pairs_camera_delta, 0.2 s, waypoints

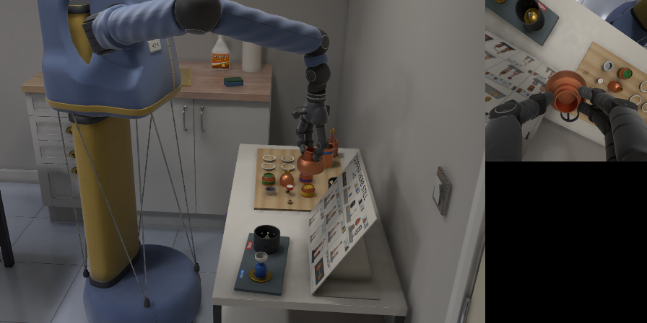R 229 -34 1796, -2 90 43, -38 -41 83, 42, tips 0 -33 176, 15 31 178, -15 31 178. Base. Camera 994, 2 -90 -43

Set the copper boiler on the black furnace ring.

position x=-32 y=+32 z=-34 rotation rx=+0.1 ry=-2.5 rz=-1.3 grip=-14 thumb thumb_x=+0 thumb_y=+25 thumb_z=-8 index index_x=+0 index_y=-19 index_z=-5 middle middle_x=+0 middle_y=-18 middle_z=-5 | base forward=+0 left=+1 turn_left=+0.0
